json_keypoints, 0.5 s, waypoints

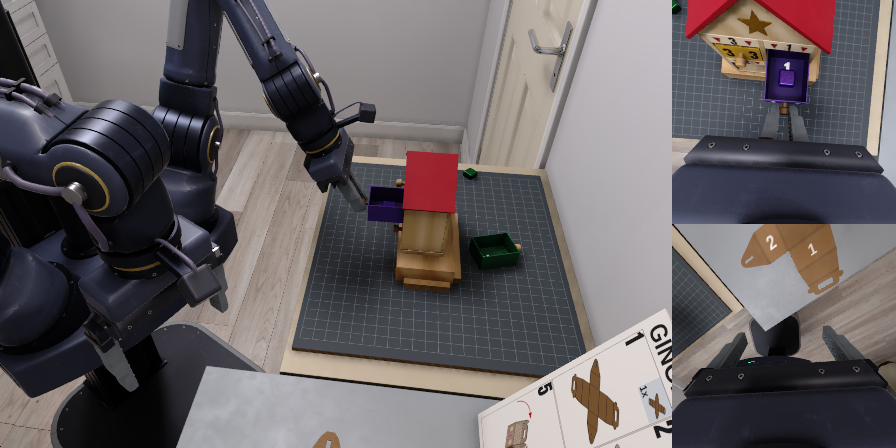R 449 -121 256, 0 0 -100, 0 -100 0, 110. L 388 300 134, 41 23 -88, 50 -87 0, 13. Base. Camera 782 -276 700, -46 59 -66, 80 61 -1
{"right": {"points": [449.4, -121.0, 376.5, 449.2, -55.5, 256.8, 449.2, -185.5, 256.2]}, "left": {"points": [338.8, 272.4, 240.0, 395.8, 286.0, 134.0, 379.4, 314.3, 133.9]}, "base": [0.0, 0.0, 0.000]}

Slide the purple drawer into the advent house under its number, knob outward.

{"right": {"points": [449.5, -121.2, 376.4, 449.3, -55.6, 256.7, 449.3, -185.6, 256.1]}, "left": {"points": [384.0, 297.8, 238.9, 439.7, 312.9, 132.8, 425.7, 337.7, 132.8]}, "base": [0.1, 0.0, 0.000]}
